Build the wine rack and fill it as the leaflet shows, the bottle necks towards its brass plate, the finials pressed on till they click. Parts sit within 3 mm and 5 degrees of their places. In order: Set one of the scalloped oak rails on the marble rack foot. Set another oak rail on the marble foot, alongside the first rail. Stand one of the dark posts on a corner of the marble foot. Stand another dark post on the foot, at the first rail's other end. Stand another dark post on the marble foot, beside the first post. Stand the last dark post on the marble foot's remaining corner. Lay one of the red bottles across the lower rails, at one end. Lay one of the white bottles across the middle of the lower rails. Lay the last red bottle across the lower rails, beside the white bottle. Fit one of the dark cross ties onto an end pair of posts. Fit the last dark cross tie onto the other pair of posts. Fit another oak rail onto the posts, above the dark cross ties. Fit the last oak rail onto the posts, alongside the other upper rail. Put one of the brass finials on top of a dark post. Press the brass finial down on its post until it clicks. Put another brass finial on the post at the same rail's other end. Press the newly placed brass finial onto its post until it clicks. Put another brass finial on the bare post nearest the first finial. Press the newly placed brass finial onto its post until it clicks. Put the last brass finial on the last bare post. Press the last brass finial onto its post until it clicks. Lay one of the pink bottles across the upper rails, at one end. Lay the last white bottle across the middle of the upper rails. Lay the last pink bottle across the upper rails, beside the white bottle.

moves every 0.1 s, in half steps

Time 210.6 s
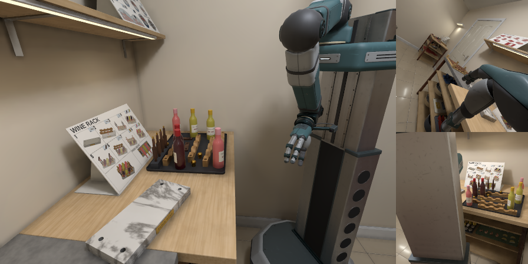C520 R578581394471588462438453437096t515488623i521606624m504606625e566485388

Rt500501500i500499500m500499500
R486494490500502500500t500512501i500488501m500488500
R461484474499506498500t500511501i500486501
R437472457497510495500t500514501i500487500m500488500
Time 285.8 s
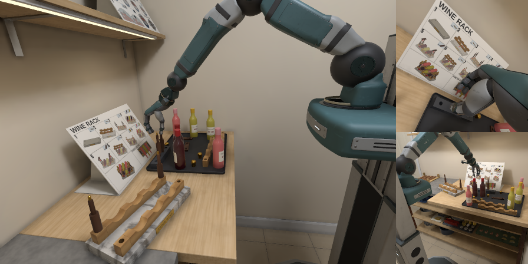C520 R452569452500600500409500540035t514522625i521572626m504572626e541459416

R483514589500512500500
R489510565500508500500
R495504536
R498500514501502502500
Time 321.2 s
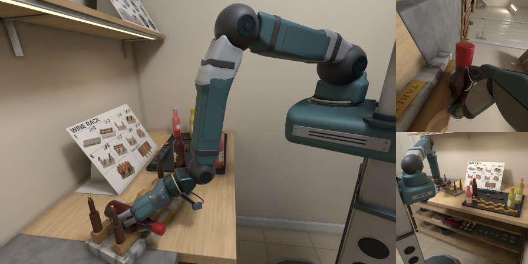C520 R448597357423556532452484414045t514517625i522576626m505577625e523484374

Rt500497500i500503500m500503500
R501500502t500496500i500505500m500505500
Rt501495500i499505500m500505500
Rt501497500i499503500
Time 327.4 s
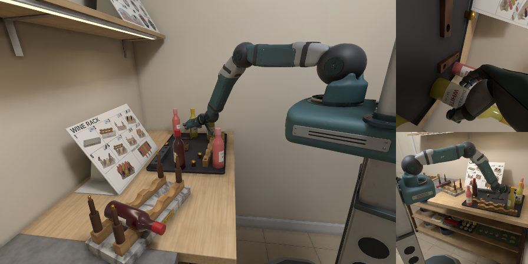C520 R490599548504550586400500504063t515508625i521585626m504586625e549496463

R500526498
hold
hold
hold
Rt500512500i500489500m500488500
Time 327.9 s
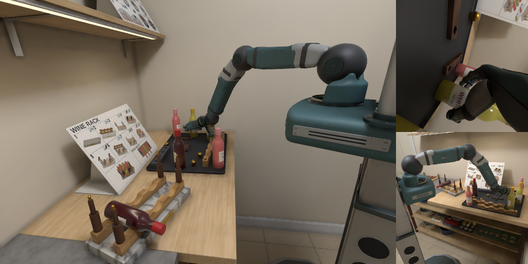C520 R490602547504550586400500504063t515508625i521585626m504586625e549499463

hold
Rt500511500i500490500m500489500
R500500500t501507499i500496499m500499499
Rt502523495i500487497m501495498
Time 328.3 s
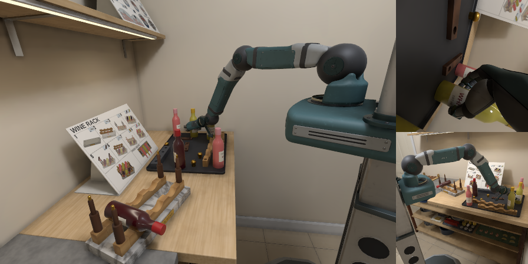C520 R490602547504550586400500504046t515516625i521577626m504577626e549499463

Rt504537488i499478494m501490496
Rt504538487i499476493m501488496
Rt504539487i499473493m500484496
Rt503536488i499474493m500485496
Rt503532490i499477495m500487497
Rt502527493i499481496m500490498
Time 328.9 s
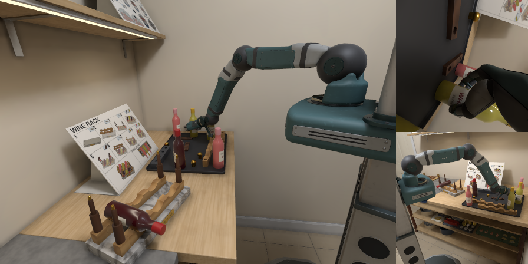C520 R490602547504550586400500504043t515518624i521576625m504576625e549499463

R500484500t501519496i500486498m500492499
R500454498500500502500t501516497i500488498m500493499
R496422491495502505500t500514497i500489498m500494498
R494402474487504509500t499513498i499491499
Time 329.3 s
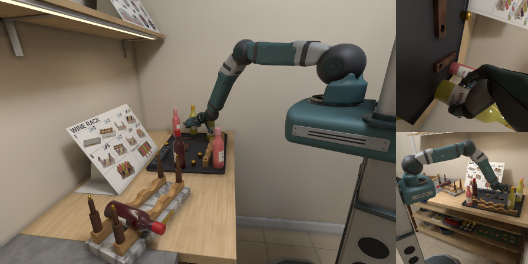C520 R490594546504552585400499505044t516517625i522576625m504576626e549491462

R493408457481506512500t499515497i499490498
R491430446473508516500t500522495i499486497m501492498
R489452439469512517500t500526494i499484497m501492498
R487462437466512518500t500528493i500483496m500491498
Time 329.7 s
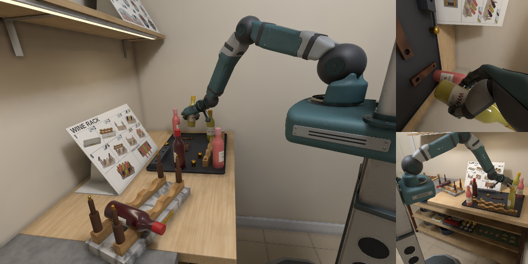C520 R488579535502566575401490511044t516517624i521575625m504576625e550473456

R487466437467512516500i500482496
R487468437467514516500
R487470437467514516500t501527494i499483497
R488470435467514514500t501526494i499484497
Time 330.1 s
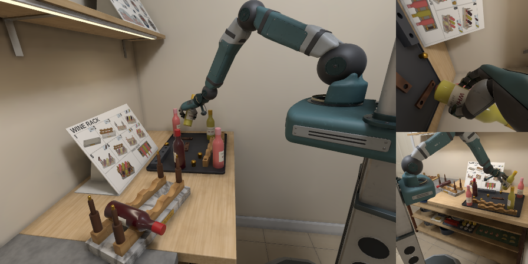C520 R485573521499582557405482524043t515517624i522575625m504576625e551463449

R488470435467514514500t501524495i499485497
R488468435467516514500t501522495i499486497m501492498
R486468434468516512500t500521496i499487498m501493498
R486470434468516512500t500520496i499488498
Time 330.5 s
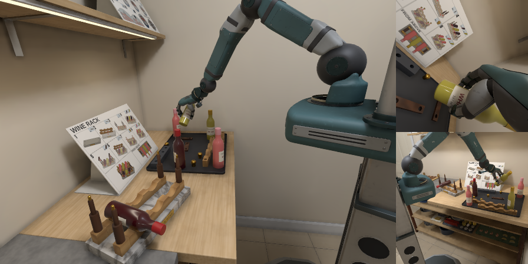C520 R482568507495593537410480539044t515517624i521575625m504576626e552455442

R486470434466518510500t500519496
R488470433466518510500i499489498
R486470432469518509500
R486472432469520509500t501521496i500488498m500493498
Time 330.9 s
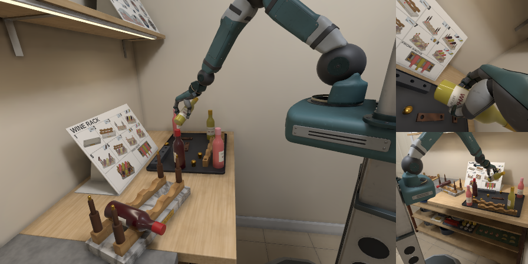C520 R479562492491598515418484555044t515517624i521575625m504576626e554448435

R486474432467520506500t501522496i500487498
R487478431467520506500t501523495i500486497
R487478431470520505500t501522495i499487497
R487480431470522505500
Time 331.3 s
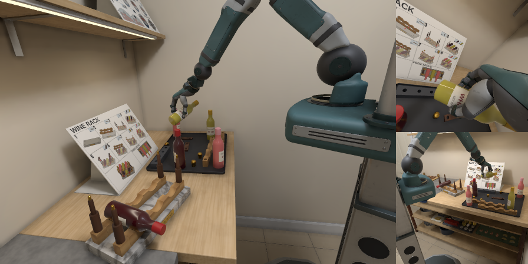C520 R475558477487599494428495569044t514517624i522575625m504576626e555443429

R485482428468522502500
R486486426468524502500
R486488426469524500500t503523495i500486497m500491497
R484490426471524499500
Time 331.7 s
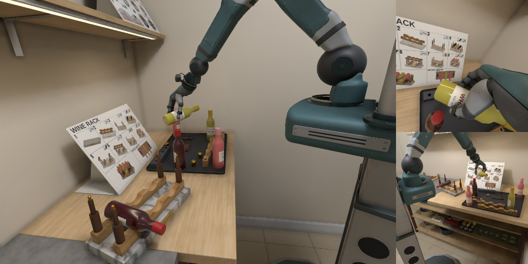C520 R472555460482595474441511580044t514517624i521575625m504576626e555440423

R485492424471524499500t503524495
R485496422472524497500
R486498420472526495500
R484498419473526493500
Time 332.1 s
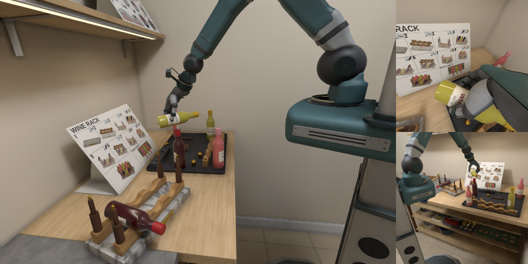C520 R469554444477588459457529586044t514517624i522575625m504576626e554439417

R484502417473526493500
R485504415475528492500
R485506414476528490500
R484508411478528488500
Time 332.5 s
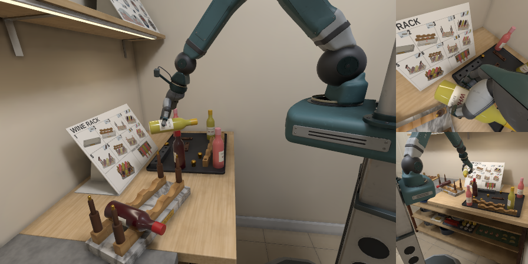C520 R465555426473581448477547585044t514517624i522575625m504576626e551440411

R484508409478530488500
R482508409481530487500
R483506407483530485500
R483508407486532484500t504523495i499485497
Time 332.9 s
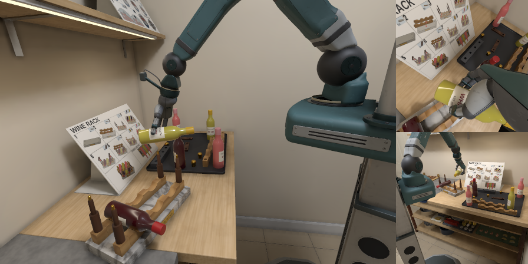C520 R461557406468576444500560580044t514517624i522576625m504576626e547442404

R483508405486532484500
R484510403490532483500
R484526409492530483500
R485556422495526486500
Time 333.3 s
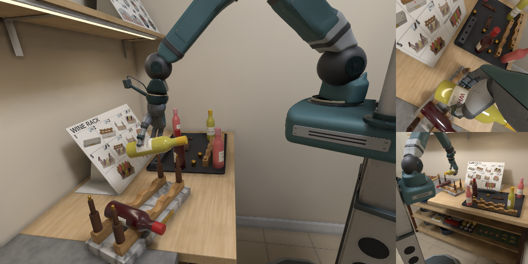C520 R457560387464575445526564572044t515517624i522576625m504576625e541447395

R490582444496520491500
R495594470500510494500t504524494
R501588490499504498500
R502570499
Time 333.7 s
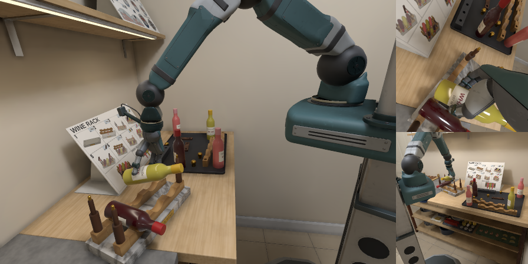C520 R455579379463577448536564568043t516518624i522576625m504576626e531459390

R502544500
R502518500500500500500
Rt502523495i499484497m500490497
hold
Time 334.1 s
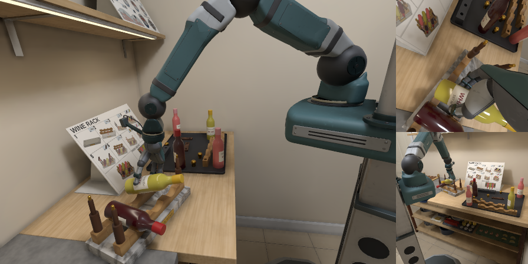C520 R455585379462576448536564568043t516518624i521576625m504576625e529463390

hold
hold
R500518502500500502500
R498538501
R498542500
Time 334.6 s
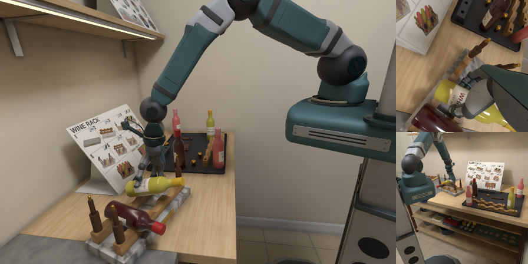C520 R455589379462576448535564568043t516518624i521576625m504576625e527466390

R497532497t501522495i499485497
R498524493500498502500
R497518489
R496512491500498500500
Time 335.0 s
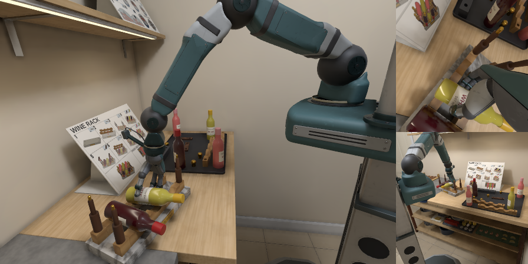C520 R454595378461576447534565568044t514517624i521576625m504577626e525470389

hold
R499502498
Rt504524495
hold
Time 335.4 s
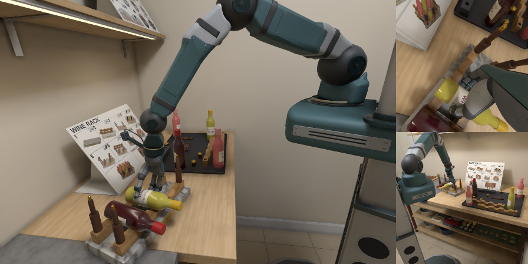C520 R454595377462576447533565568044t515517624i521575625m504576626e525471389

R498500500
R496500501
hold
hold
hold
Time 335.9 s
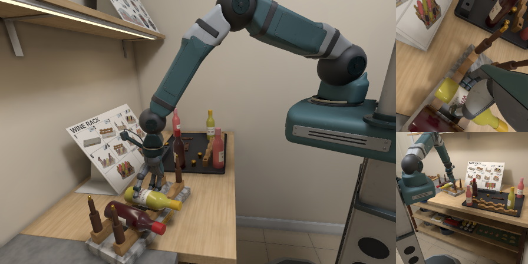C520 R453595377462576447533565569044t515517624i521575625m504576626e525471389

R499502498t501512498i500493499m500495498
Rt499500500i500499500m500499500
Rt500498500i500502500m500502500
Rt500496500i500504500m500504500
